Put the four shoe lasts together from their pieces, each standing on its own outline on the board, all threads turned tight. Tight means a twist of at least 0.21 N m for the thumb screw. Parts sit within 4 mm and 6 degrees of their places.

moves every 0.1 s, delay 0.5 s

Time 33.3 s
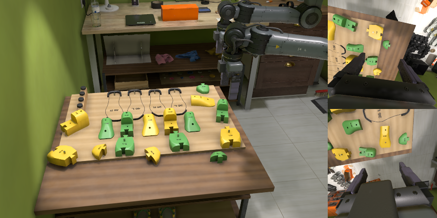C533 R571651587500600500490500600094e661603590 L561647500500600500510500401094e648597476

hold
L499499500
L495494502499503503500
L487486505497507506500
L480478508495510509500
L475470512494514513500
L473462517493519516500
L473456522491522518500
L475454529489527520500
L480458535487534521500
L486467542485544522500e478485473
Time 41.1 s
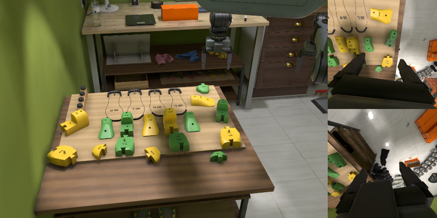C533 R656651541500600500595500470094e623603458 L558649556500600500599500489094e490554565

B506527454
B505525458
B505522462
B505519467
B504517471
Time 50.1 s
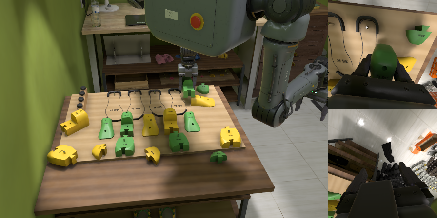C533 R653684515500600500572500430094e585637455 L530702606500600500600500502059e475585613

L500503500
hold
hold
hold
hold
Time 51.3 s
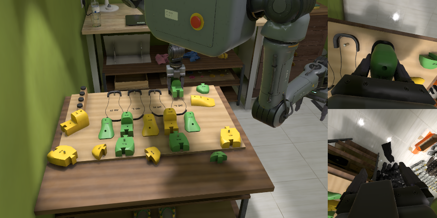C533 R653684515500600500572500430094e585637455 L518709618500600501600500509059e468584612

L501508500
hold
hold
L501502500500500499519
hold
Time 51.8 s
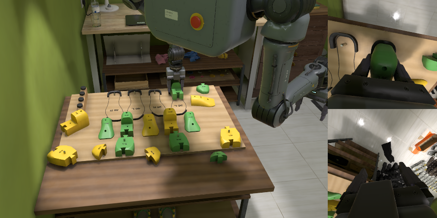C533 R653684515500600500572500430094e585637455 L518713617499600500600501509059e470586612

hold
hold
hold
L500501499
L498499499
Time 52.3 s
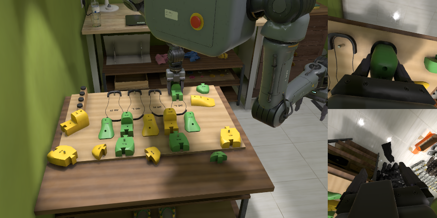C533 R652684515500600500572500430094e585636455 L518715617500600500600500509058e471587611

L499488499
L500476497
L499464488
L496457476
L494465461
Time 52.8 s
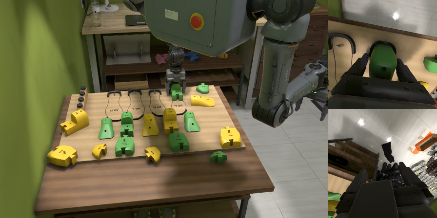C533 R653684515500600500572500430094e585637455 L519715617500600500600500509078e471588611

L493478449
L493490441
L492498439e499506497
L492502439
L493502440
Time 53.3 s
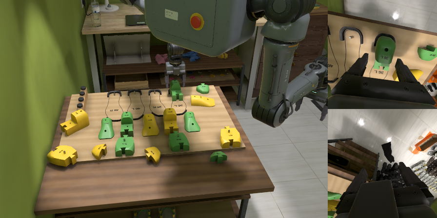C533 R653684515500600500572500430094e585637455 L517698609501600500600499509078e460578611

L492502439
L492502441
L494501448
L495501457
L497504473
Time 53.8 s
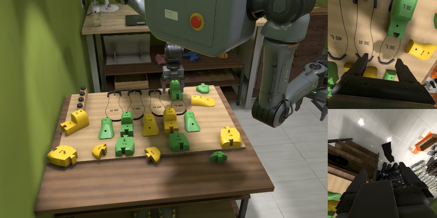C533 R653684515500600500572500430094e585637455 L512695577500600500600500509078e459582609

L498506486e508509498
Le506504500
L500501500
hold
hold
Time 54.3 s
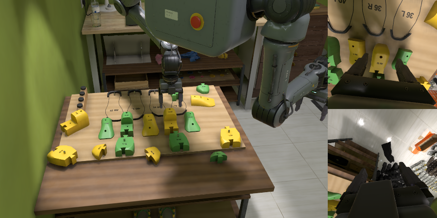C533 R653684515500600500572500430094e585637455 L509696549500600500600500509078e462593605

hold
hold
hold
L501510500
L502521500
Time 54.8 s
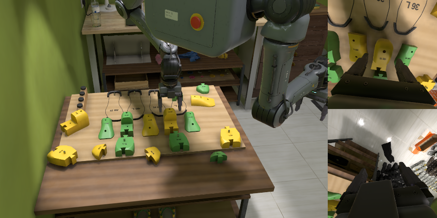C533 R653684515500600500572500430094e585637455 L508697547500600500600500509078e463594605

L501528499
L500531499500500501500
L500528500
L500521500
L499511500
L500503500
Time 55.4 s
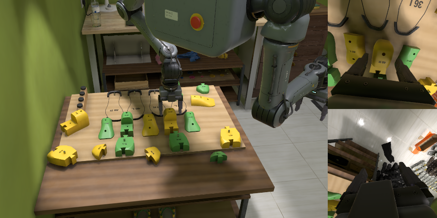C533 R653684515500600500572500430094e585637455 L509705547500600500600500509078e465598604

hold
hold
L500500500500500500460
L500500500500500500460
L500500500500500500460
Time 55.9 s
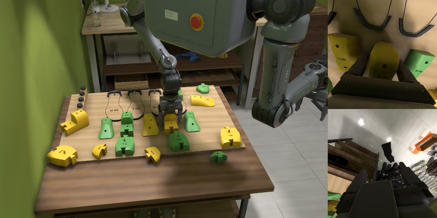C533 R653684515500600500572500430094e585637455 L509715547499600500600501509078e468602601

hold
L500500500500499500460
L500500500500499499490
L500500500500500499490
L500500500500500500490
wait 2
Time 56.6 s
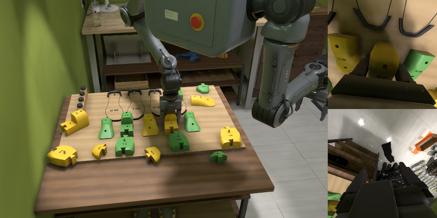C533 R653684515500600500572500430094e585637455 L509715547499600500600501509065e468602601

hold
hold
hold
L499489501
L496477504
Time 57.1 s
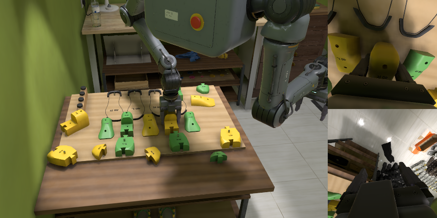C533 R653684515500600500572500430094e585637455 L509715547500600500600500510065e468602601

L487468512
L476466521
L464478530e463456505
L458492536
L456498538
L455500538
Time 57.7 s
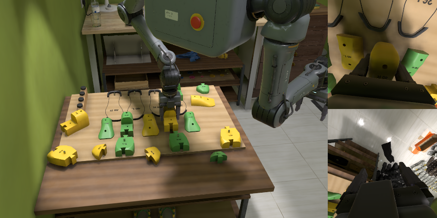C533 R653684514500600500572500430094e585637455 L507708548500600500600500510065e465599603

L455501539
L456501539
L456500538
L456500538
L455500539
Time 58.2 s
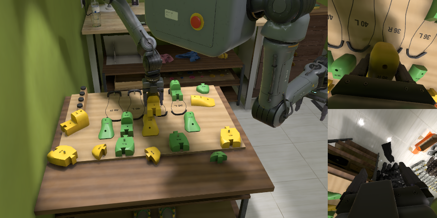C533 R653684515500600500572500430094e585637455 L487700566500600500600500510065e446577604

L455500539500500501500
L456500538
L457501537
L461504534
L467509528
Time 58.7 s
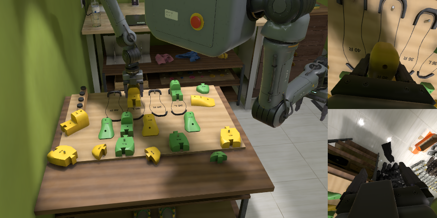C533 R653684515500600500572500430094e585637455 L460701590500600500600500510065e433560598

L481515517
L492517506
L499511501
hold
hold
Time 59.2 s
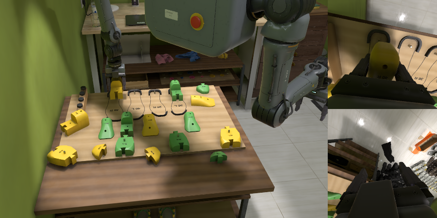C533 R652684515500600500572500430094e585637455 L440703608500600500600500510065e432558597

hold
hold
hold
hold
L499501500499500500500
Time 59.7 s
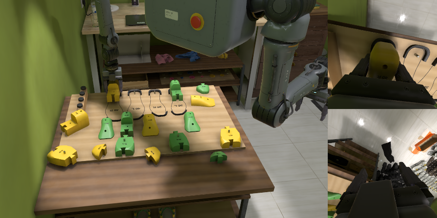C533 R653684515500600500572500430094e585637455 L436709611499600500600501510065e435564599

L499503499
L499505498
L499508499
L500511500
L501512500e509512505
L500507500
L500502501
L500501500
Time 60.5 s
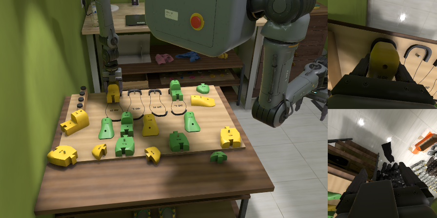C533 R653684515500600500572500430094e585637455 L436710611499600499600501510065e435566599

hold
L500502500500500500513
hold
hold
hold
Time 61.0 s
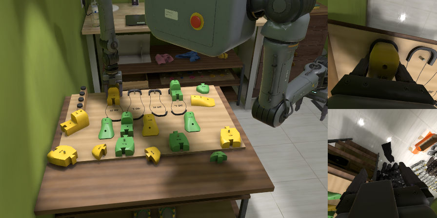C533 R653684515500600500572500430094e585636455 L436715611499600499600501510064e438570600

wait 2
L500498500
L500487500
L500473499500501500500
L495459494500503500500
L491453485499507500500
L482465468499514500500
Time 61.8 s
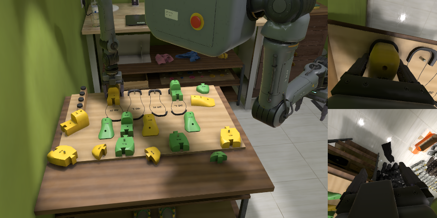C533 R653684515500600500572500430094e585636455 L436715611499600499600501510078e438570600

L474483452500521499500
L470495443500524499500
L469500443500524499500
L469502444500524499500
L469502443500525500500
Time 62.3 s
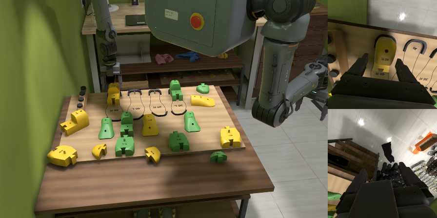C533 R653684515500600500572500430094e585636455 L434699608499600499600501504078e429555595

L469502443501525500500
L470502446501523499500
L474501453500520499500e503536497
L480501462500517500500e498528491
L486504475501511500500e497521490
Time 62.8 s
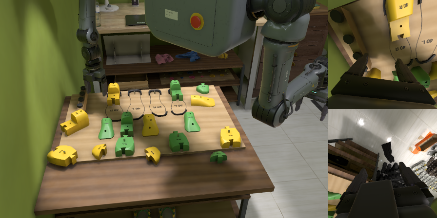C533 R653684515500600500572500430094e585636455 L416695576500600499590500457078e428553593

L494506487501505500500
L498504496500502500500
hold
hold
hold
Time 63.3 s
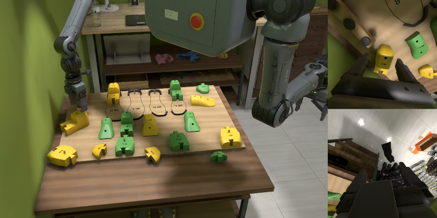C533 R653684515500600500572500430094e585637455 L402695552500600500569500428078e429568592

hold
hold
hold
L501511499
L502522498e500516493
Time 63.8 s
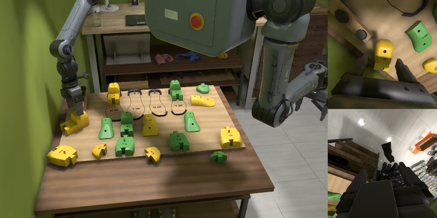C533 R653684515500600500572500430094e585636455 L401697548500600500565500424078e428572590

L503529497
L500530499
L500528501
L500521500
L500512499
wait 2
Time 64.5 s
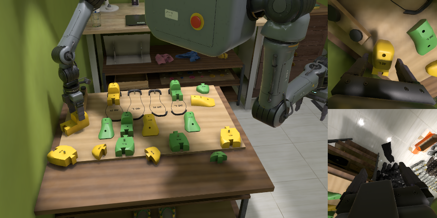C533 R653684515500600500572500430094e585636455 L401707548500600500565500424078e429581586

hold
L500499501500500500460
L500500500500500500460
L500500500500500500460
hold
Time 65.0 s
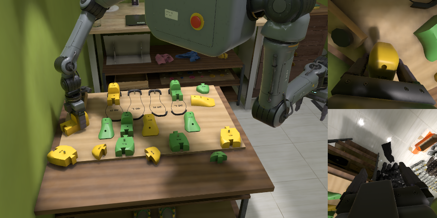C533 R653684515500600500572500430094e585636455 L401715548500600500565500424078e430586584

L500500500500500500460
L500500500500500500490
L500500500500500500490
L500500500500500500490
hold
hold
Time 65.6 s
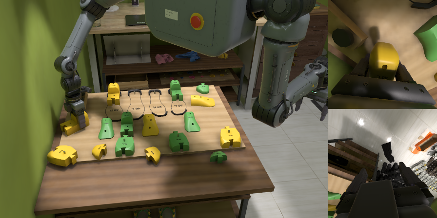C533 R653684515500600500572500430094e585636455 L401715548500600500565500424065e430586584

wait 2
L501488501
L503475503500499500500
L508463511500495500500
L517458520500492500500
L528467532500488500500
L536480539500484499500
L541489543500482499500
L541493544500482500500
L541495545500482500500
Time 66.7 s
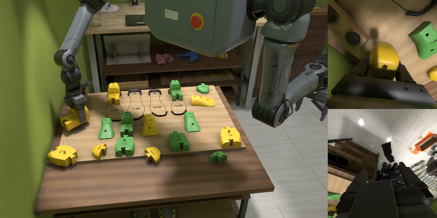C533 R653684514500600500572500430094e585636455 L403705550500600500568500426065e429576588

L541495544500482500500
L541495544500482500500
L541495544500482500500
L541495544499482500500
L540496544500482500500
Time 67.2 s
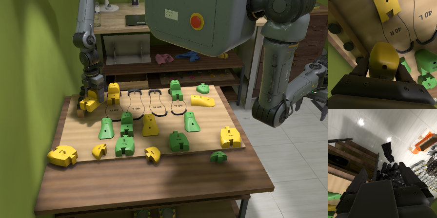C533 R653684515500600500572500430094e585636455 L425694573500600500588500452065e429551594

L539502543500482500500
L536512539500484500500
L528526529500488500500
L519536519500492500500
L509533509
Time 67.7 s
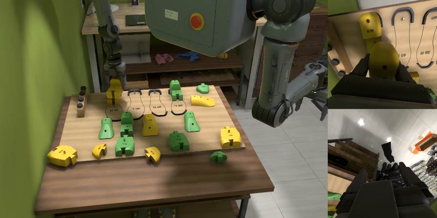C533 R653684515500600500572500430094e585636455 L446692594500600500598500482065e430548595

L503524503
L499512500501500500500
hold
hold
hold
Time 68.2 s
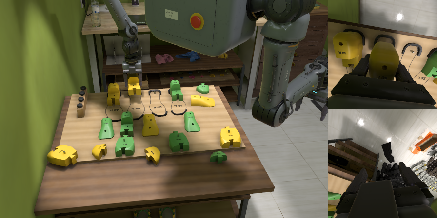C533 R653684515500600500572500430094e585636455 L463702612500600500600500508065e435564599

hold
hold
hold
hold
hold
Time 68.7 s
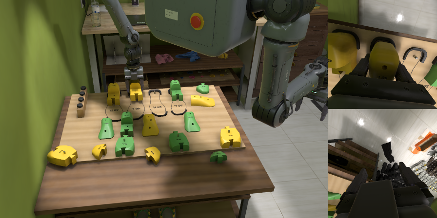C533 R653684515500600500572500430094e585636455 L464709613500600500600500509065e437570600

L499501502499500500500
L497503503498500499500
L498505502
L499508500
L500511500
L501512500e507510503
L501508502
hold
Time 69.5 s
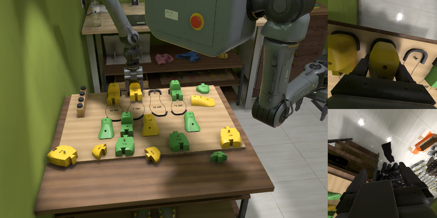C533 R653684515500600500572500430094e585636455 L463710614501600499600499509065e438570600

L500501500500500500500
hold
L501502500500500500510
L501502500500500500508
hold
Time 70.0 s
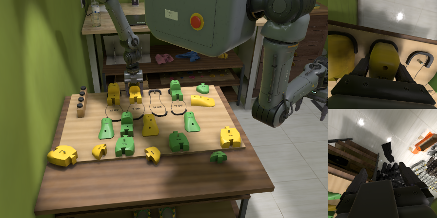C533 R653684515500600500572500430094e585637455 L463715614501600499600499509065e440574601

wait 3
L499499499
L499490499
L499478499
L500464498
L499456491
L498464473
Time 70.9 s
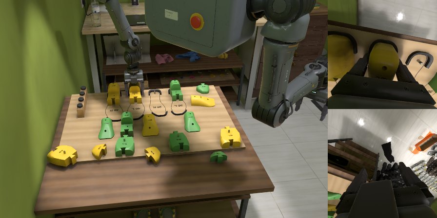C533 R653684515500600500572500430094e585637455 L463715614500600499600500509073e440575601

L497477456
L497490445
L497498443
L497501442
L497501442500500500500
